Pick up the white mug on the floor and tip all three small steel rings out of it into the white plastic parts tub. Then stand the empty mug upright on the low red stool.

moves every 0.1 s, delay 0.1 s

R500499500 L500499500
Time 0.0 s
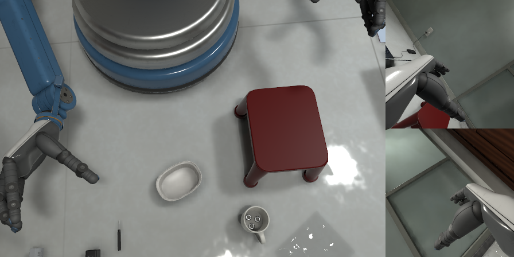C572 R426669271563492423428456446137t521485675i530648677m506649678r482650673l460647646e369658429 L595677387447499415415505552136t521515675i530352677m506351678r482350673l460353646e559617530

L498500497501500499500t500497501i500503501m500504500r500504500l500503501
L496501492502500498500t500493501i500507501m500507500r500507500l500505503
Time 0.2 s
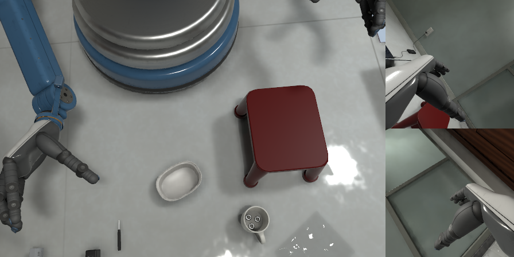C572 R426669271563492423428456446137t521485675i530648677m506649678r482650673l460647646e369658428 L594677386447500415415505553136t521515675i530352677m506352678r482351673l460354646e559618530

L492504483505500497500t500490501i500510501m500510500r500510500l500507504
L488507472509499496500t500489500i500510500m500511500r500511500l500506503
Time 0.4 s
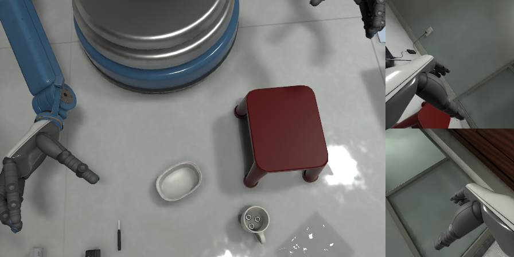C572 R426669271563492423428456446137t521485675i530648677m506649678r482650673l460647646e369658428 L594678385447502415415506553132t521510677i530357678m506356678r482355673l460356648e559618529

L484510462512499494500t500490500i500510500m500511500r500511500l500506503
L482512455514499492500t500499500i500500499m500501500r500506500l500505502
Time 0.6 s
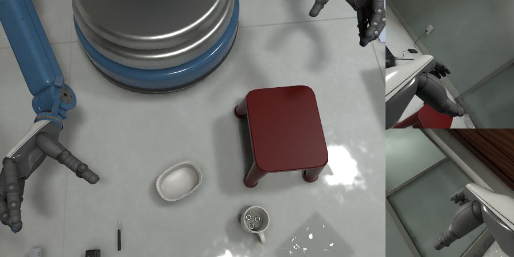C572 R426669271563492423428456446137t521485675i530648677m506649678r482650673l460647646e369658429 L590681375448512415415504553115t522502676i530365678m506365678r482364673l460362650e560620527

L480513452515499491500t500490501i500505500m500503500r500506500l500506503
L479513451516498491500t500497500i500501500m500502500r500501500l500498499
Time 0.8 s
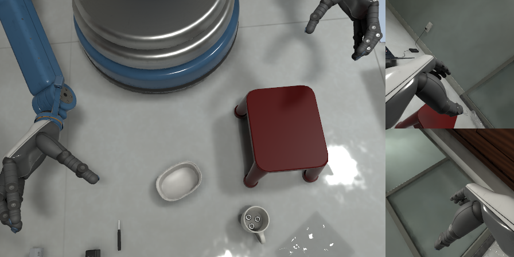C572 R426669271563492423428456446137t521485675i530648677m506649678r482650673l460647646e369658429 L587684367449521417415504553115t522502677i530366678m506365678r482367673l460364652e561622525

L479514450516498491500t500496500i500505500m500505500r500503500l500499500
L479514450516499491500t500499500i500503500m500501500r500501500l500501501
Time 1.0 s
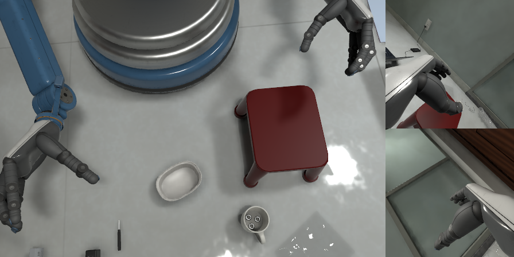C572 R426669271563492423428456446137t521485675i530648677m506649678r482650673l460647646e369658429 L582688357452533419415503552107t522496677i530368678m506368678r482369673l460364652e562626520

L479514450516499491500t500487501i500509501m500504500l500505502
L480514450516499491500t500499500i500501500m500502500l500499499e513526458
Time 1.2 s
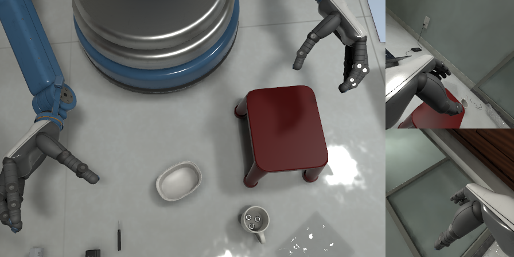C572 R426669271563492423428456446137t521485675i530648677m506649678r482650673l460647646e369658429 L578692347454545423415502552105t522496677i530371678m506369678r482370673l460365652e564631514

L480515449516499491500t500495500i500503500m500503500l500498499e514526451
L480515450516499491500t500507499i500496499m500499500l500498499e511526445
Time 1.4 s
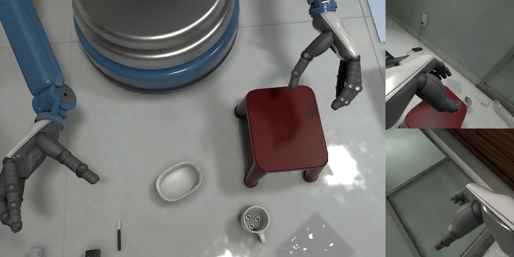C572 R426669271563492423428456446137t521485675i530648677m506649678r482650673l460647646e369658429 L573697336458556428414502552097t522491677i530374678m506371678r482370673l461369653e566637505

L479516450516499491500m500499500e506527440
L479517450516499491500e502527435
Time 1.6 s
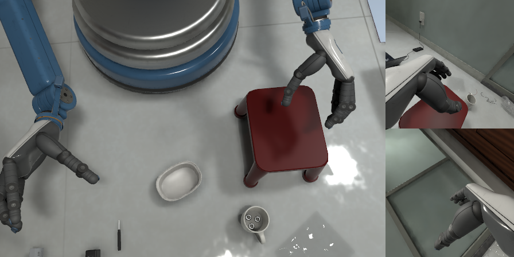C572 R426669271563492423428456446137t521485675i530648677m506649678r482650673l460647646e369657429 L568702323464568437414501551102t521494677i530372678m506371678r482370673l462371654e568645487

L478517449516499491500i500499500l499497499e497525431
L479517450516499491500
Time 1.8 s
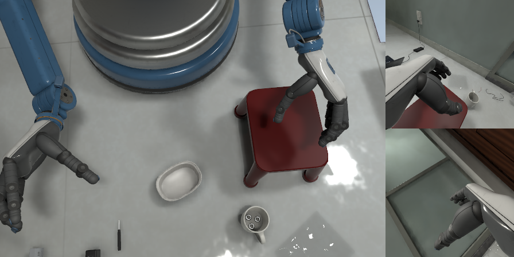C572 R426669271563492423428456446137t521485675i530648677m506649678r482650673l460647646e369658429 L564707313469577445413501550104t521496677i530371678m506370678r482370673l462371654e567651473

L479518450516499492500m500501500
L479520450516500492500
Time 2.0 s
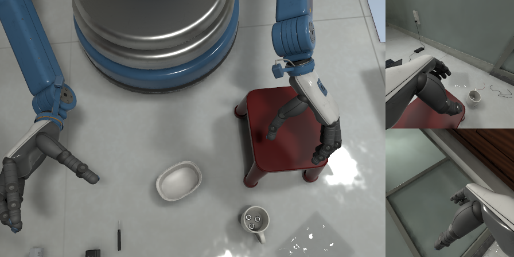C572 R426669271563492423428457446137t521485675i530648677m506649678r482650673l460647646e369658429 L560712303474585454413500549104t521496677i530371678m506370678r482370673l461369654e563655457

L479520450516500491500e480509421
L479521450515499491500e477504421
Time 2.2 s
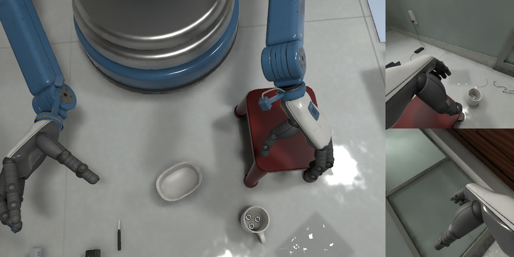C572 R426669271563492423428457446137t521485675i530648677m506649678r482650673l460647646e369658429 L556716295478590461413500549104t521496677i530371678m506371678r482370673l461369654e561657449

L479522451513499492500e474499423
L479524452511499494500e472494427
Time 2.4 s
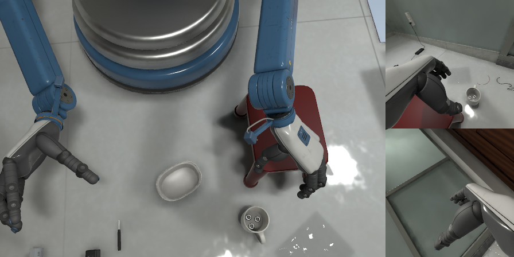C572 R426670271563492423428457446137t521485675i530648677m506649678r482650673l460647646e369658429 L551723282485595473413500549104t521496677i530371678m506371678r482370673l461369654e553657425

L481523457508500495500e481488435
L484521463505500497500e496484444
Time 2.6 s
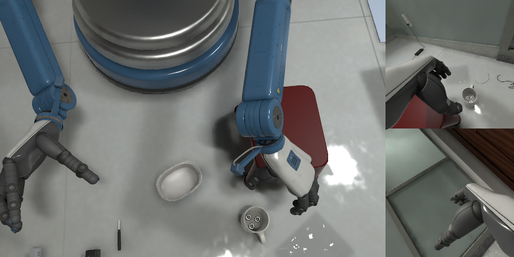C572 R426669271563492423428457446137t521485675i530648677m506649678r482650673l460647646e369658429 L548727275488597479412499548104t521496677i530371678m506371678r482370673l461369654e550657417

L489517473e506484458
L494512483e505489473
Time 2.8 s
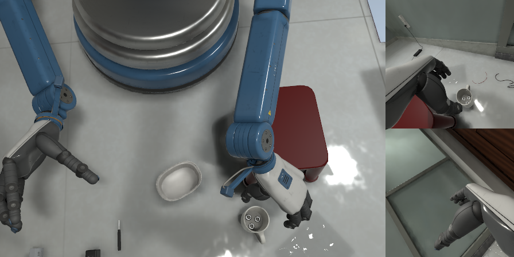C572 R426670271563492423428457446137t521485675i530648677m506649678r482650673l460647646e369658429 L545732268490598482412500548104t522496677i530371678m506371678r482370673l461369654e548653405

L497506493499500500500
L499502498
